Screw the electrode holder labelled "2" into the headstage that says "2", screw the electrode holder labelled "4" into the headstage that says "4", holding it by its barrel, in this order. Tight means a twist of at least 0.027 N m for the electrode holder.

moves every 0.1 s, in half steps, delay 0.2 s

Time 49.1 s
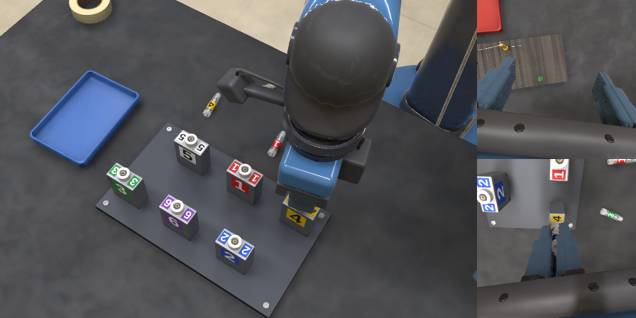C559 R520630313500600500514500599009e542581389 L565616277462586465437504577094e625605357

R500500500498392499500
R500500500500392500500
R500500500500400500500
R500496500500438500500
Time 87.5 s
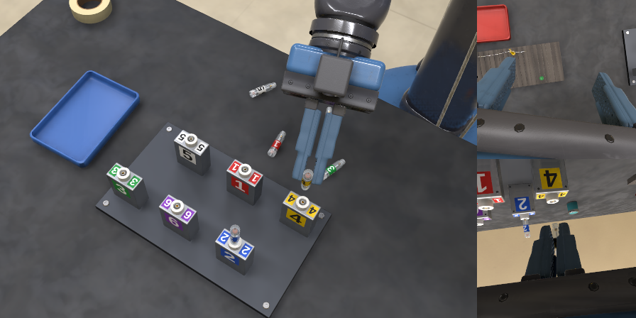C559 R520623314475552418596500471009e556592439 L565602277462586465437504577094e625590357

hold
R500500500
hold
hold
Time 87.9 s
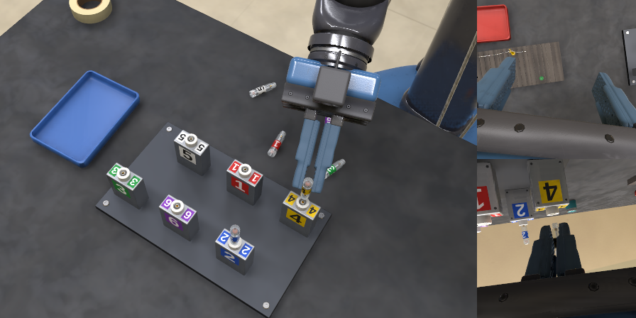C559 R520626314476548416596499472009e557592440 L565602277462586465437504577094e625590357

R500506500
R500512500
R500512500
R500508500
R500506500
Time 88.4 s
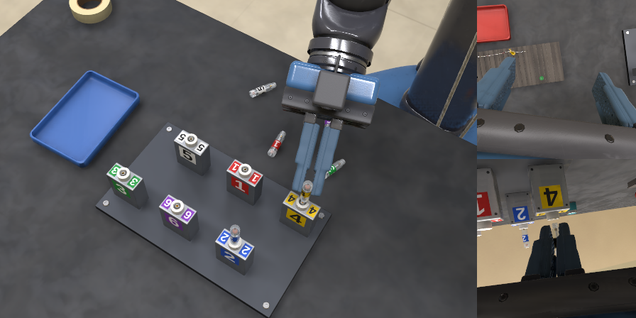C559 R520628314476548416596499472009e557592440 L565602277462586465437504577094e625590357

R500506500
R500506500
R499508502
R499508502502500501500
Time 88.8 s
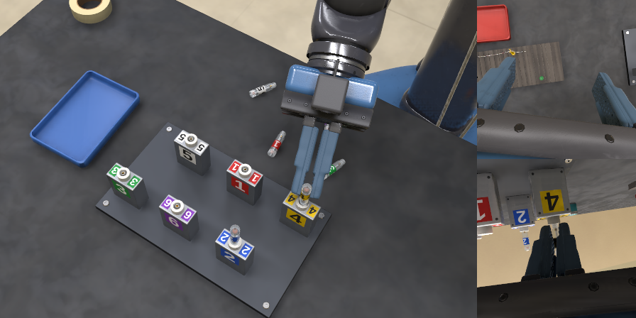C559 R520628314476548416596499472009e556592439 L565601277462586465437504577094e625590357

hold
hold
R500504500503500499512
hold
hold
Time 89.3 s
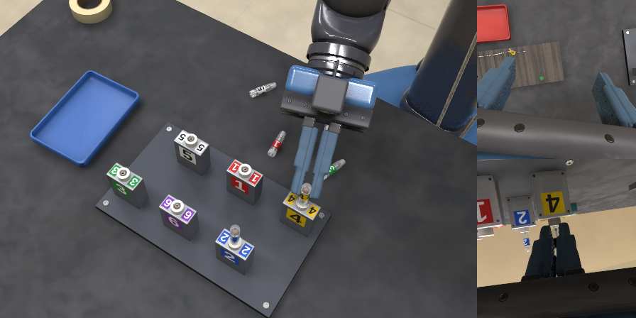C559 R520629314475548416596500472009e557592440 L565602277462586465437504577094e625590357

hold
hold
hold
R502498501503500499500
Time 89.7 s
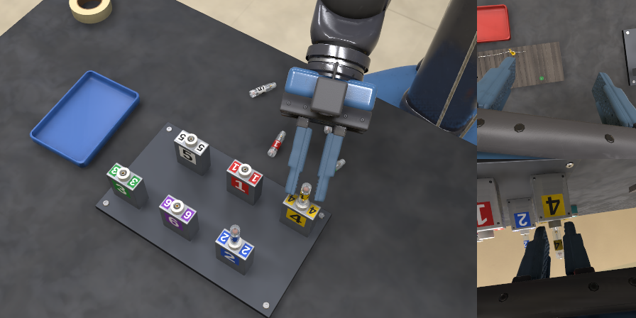C559 R520630314476549416596500472021e556592439 L565602277462586465437504577094e625590357

R501500498509500497500
R499502497518500495500
R499504497527500494500
R501504498530500492500
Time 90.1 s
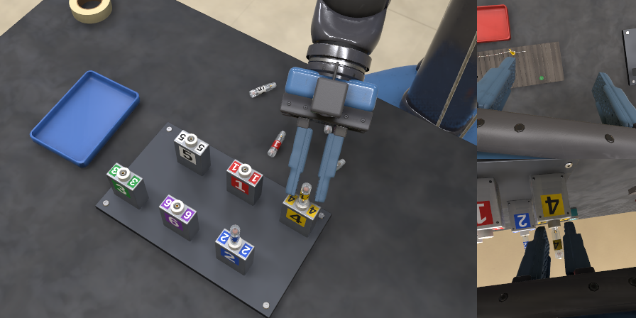C559 R520630314477555420596499472021e556592437 L565602277462586465437504577094e625590357

R501504498532500491500
R501502498535500490500
R500500500535500490500
R500502500535500490500
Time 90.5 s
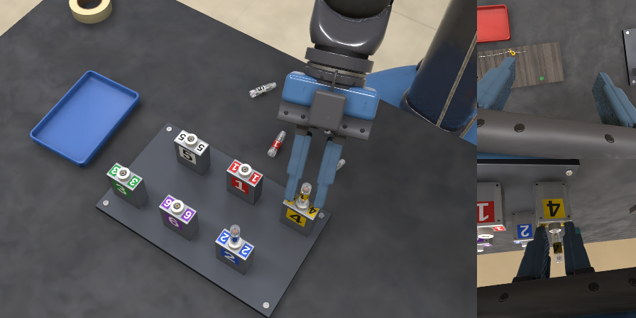C559 R520630313481574435596500472021e553590428 L565602277462586465437504577094e625590357

R498502499534500492500
R500500500534500492500
R500500500535500490500
R500500500535500490500
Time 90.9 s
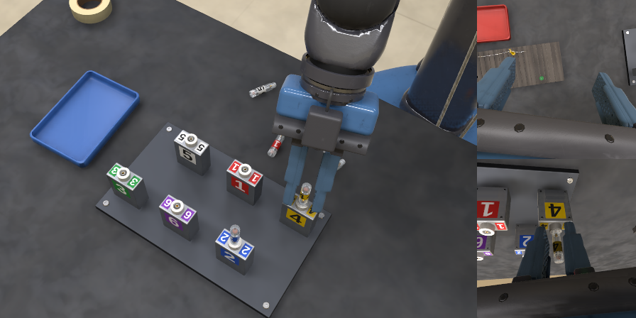C559 R520631313487589457596500472021e549585415 L565602277462586465437504577094e625590357

R500498500535500490500
R502498501532500491500
R499498502532500491500
R499496502530500492500
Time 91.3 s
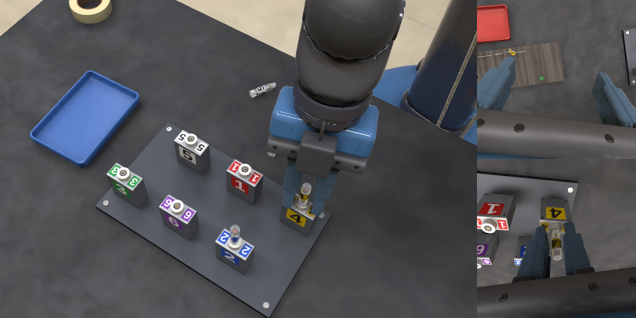C559 R520631313494598481596500472021e545577401 L565602277462586465437504577094e625590357

R501494503523500493500
R501496503516500495500
hold
R500498500502500501500
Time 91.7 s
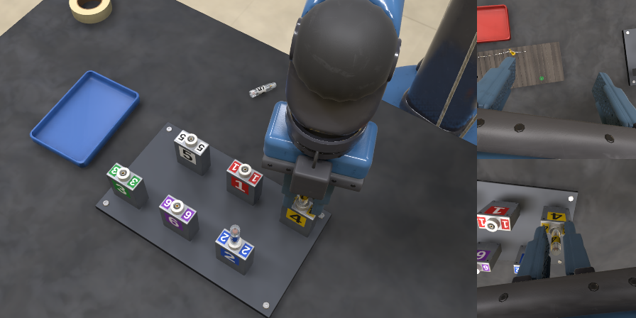C559 R520630313500600499596500472021e542568391 L565602277462586465437504577094e625590357

hold
hold
hold
R500500500500500500487
hold
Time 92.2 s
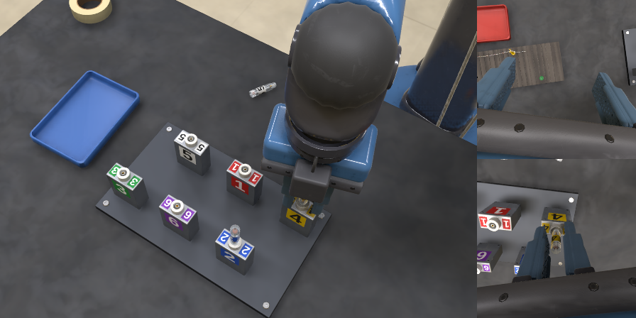C559 R520630313500600500596500472021e542567390 L565602277462586465437504577094e625590357

hold
hold
hold
hold
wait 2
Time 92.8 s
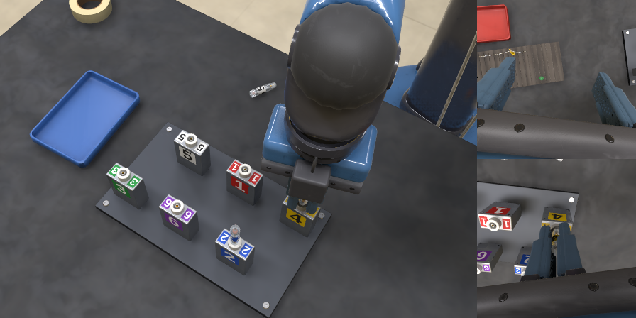C559 R520630313500600500596500472010e542567390 L565602277462586465437504577094e625590357

R500500500500508500497
R500500500500546500500
R500500500500588500500
R500500500500606500500
R500500500500608500500
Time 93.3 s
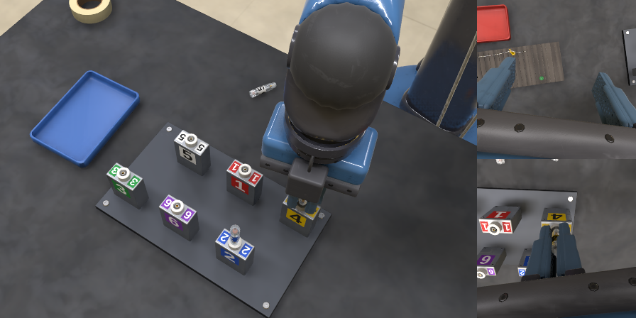C559 R520630313500600500586500449009e542567390 L565602277462586465437504577094e625590357

R500500500500608500500
R500500500500610500500
R502500501500610500500
R502500501499608502500
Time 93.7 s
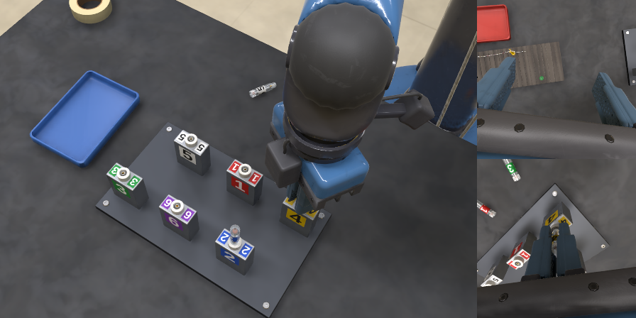C559 R520630313500600500521500402009e542567390 L565602277462586465437504577094e625590357

R500500500500608500500
R500500500500610500500
R500500500500610500500
R500500500500608500500
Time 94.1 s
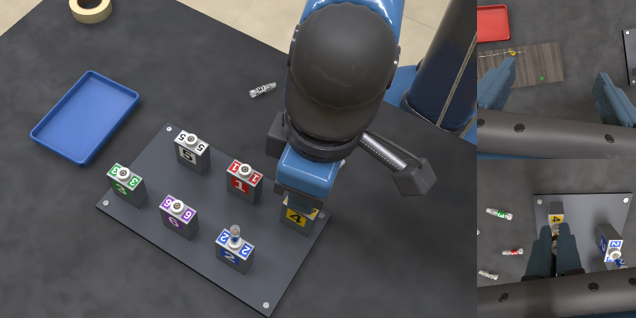C559 R520630313500600500441500419009e542567390 L565602277462586465437504577094e625590357

R500500500500608500500
R500500500500602500500
R500500500500564500500
hold
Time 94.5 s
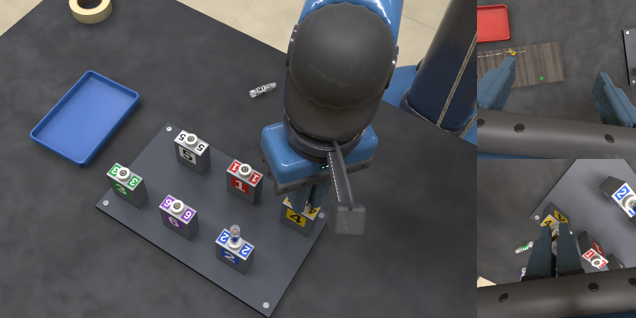C559 R520630314500600500401500488009e542567390 L565602277462586465437504577094e625590357

hold
hold
R500500500500500500508
hold
hold
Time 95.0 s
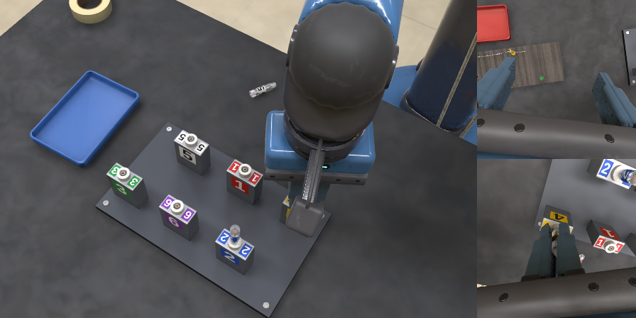C559 R520630314500600500400500507009e542567390 L565602277462586465437504577094e625590357

hold
hold
hold
R500500500500476500500
R500500500500434500500
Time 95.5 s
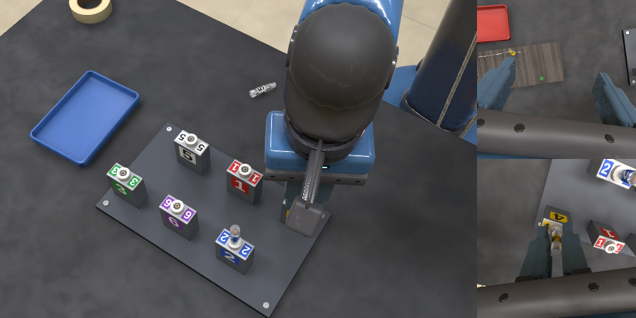C559 R520631313500600500400500507017e542567390 L565602277462586465437504577094e625590357

R502498501500406500500
R502498501500398500500
R500500500500396500500
R500500500500398500500
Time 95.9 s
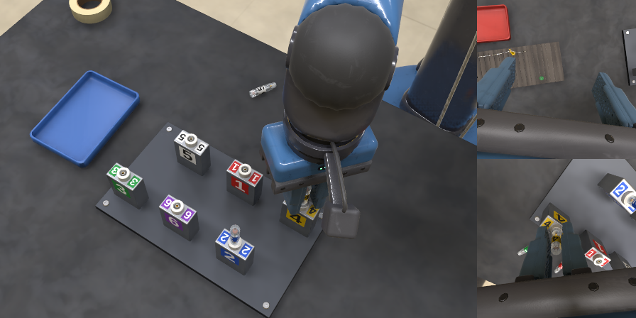C559 R520630313500600500410500456017e542567390 L565602277462586465437504577094e625590357

R500498500500398500500
R500498500500396500500
R500500500500396500500
R500500500500396500500
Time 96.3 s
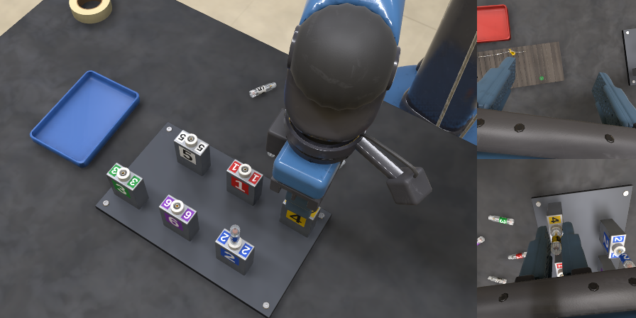C559 R520630313500600500468500405017e542567390 L565602277462586465437504577094e625590357

R499498502500396500500
R499498502500398500500
R500500500500398500500
R500500500500396500500
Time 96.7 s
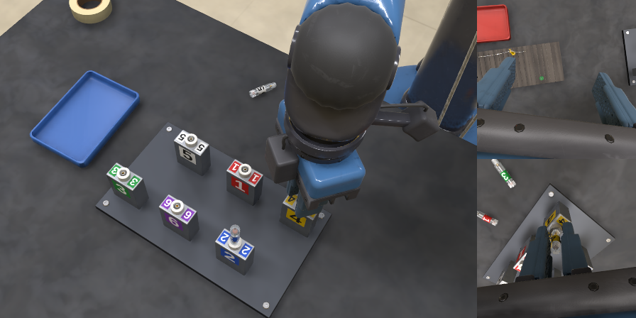C559 R520630313500600500546500411017e542568390 L565602277462586465437504577094e625590357

R500498500500396500500
R502498501500398500500
R502500501500398500500
R500500500500396500500
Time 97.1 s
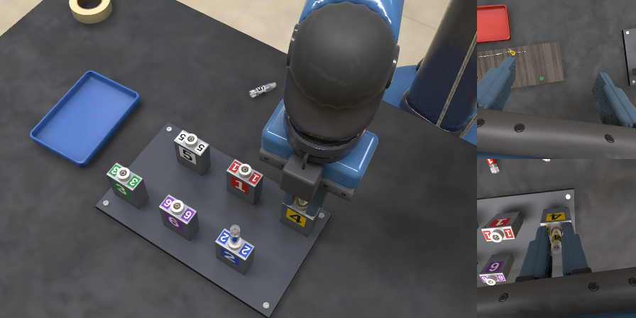C559 R520630313500600500595500470017e542568390 L565602277462586465437504577094e625590357

R500500500500396500500
R500498500500398500500
R500498500500398500500
R500498500500396500500
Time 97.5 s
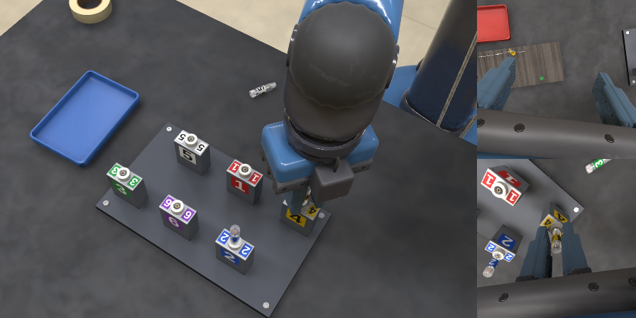C559 R520630313500600500588500547017e542567390 L565602277462586465437504577094e625590357

R499500502499396502500
R499500502499398502500
R500500500500396500500
R500498500500396500500
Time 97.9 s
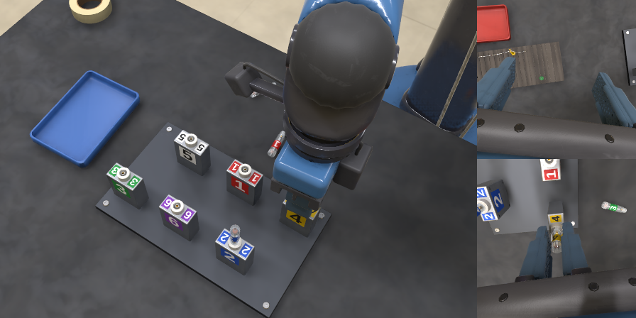C559 R520630313500600500529500596017e542568390 L565602277462586465437504577094e625590357

R500498500500398500500
R502500501500398500500
R500500500500420500500
R500500500500462500500
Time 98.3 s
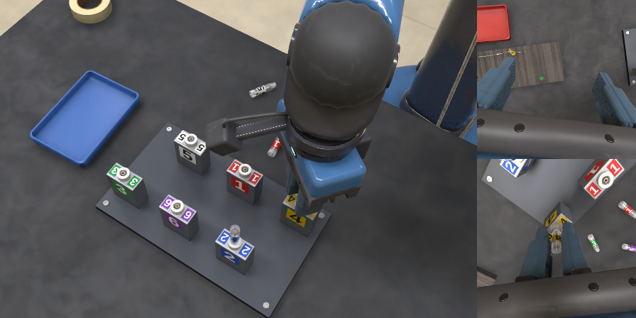C559 R520630313500600500453500588017e542567390 L565602277462586465437504577094e625590357

hold
hold
R500498500500500500490
hold
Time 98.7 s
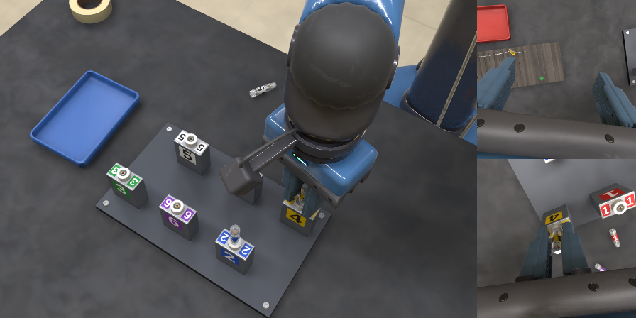C559 R520630313500600500431500572017e542567390 L565602277462586465437504577094e625590357

hold
hold
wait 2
R502500501500524500500
R502500501500566500500
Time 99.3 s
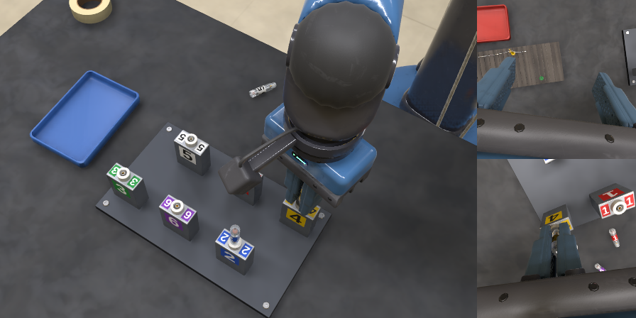C559 R520630313500600500431500572010e542567390 L565602277462586465437504577094e625590357

R502500501500594500500
R502500501500602500500
R502500501500602500500
R502500501500604500500
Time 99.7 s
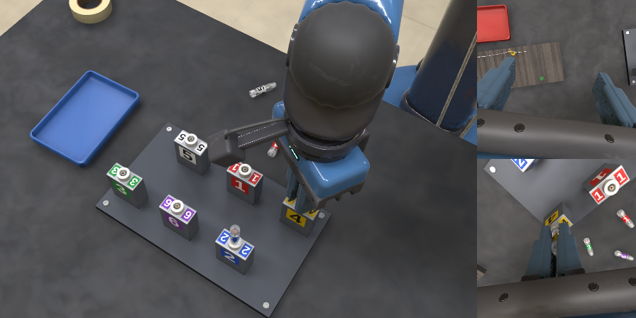C559 R520630313500600500477500597010e542568390 L565602277462586465437504577094e625590357

R502500501500604500500
R502500501500602500500
R502500501500602500500
R500500500500604500500
